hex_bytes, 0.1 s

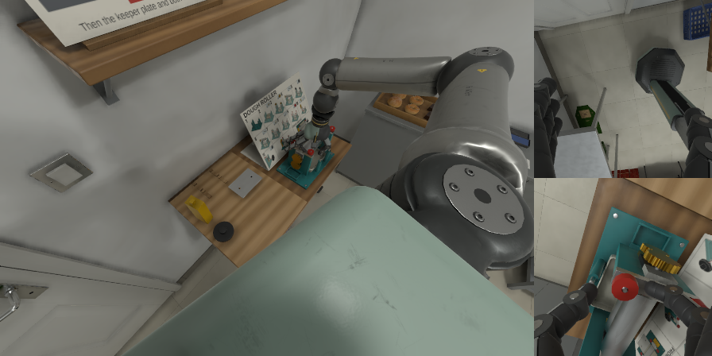R 181 597 528, 0 100 0, -98 0 22, 48, tips 0 -36 145, 23 101 130, 0 30 144, -23 103 129. L -524 190 -153, 1 100 0, 81 -1 59, 126, tips 0 76 145, 23 -74 147, 0 -74 147, -23 -74 147. Base. Head -36 56. Camera 769, 0 83 55, 100 0 0

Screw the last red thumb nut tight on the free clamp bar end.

8078057FD80181157CA288008108048008008008007EC8178008008007F97EA8047F98028000008008008008008008008008008008008008007FE808801800800
